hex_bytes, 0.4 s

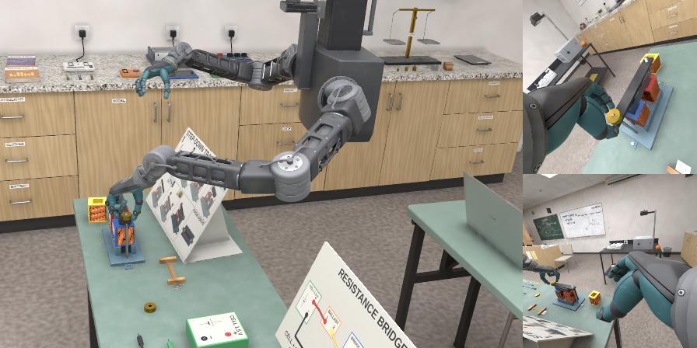R -323 678 2092, 11 69 -71, -89 -25 -38, 69, tips 15 5 124, 21 88 126, 4 89 125, -12 89 122. L -317 863 1542, -2 100 1, 96 3 -26, 34, tips 13 -23 124, 23 -72 125, 7 -71 125, -10 -41 66. Base. Camera 1024, 3 42 91, 100 -8 0

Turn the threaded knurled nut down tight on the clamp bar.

800800800800800800492800800800800800800800800800800800800817800802800800800A3F800800800800800800800800800800800800800800800
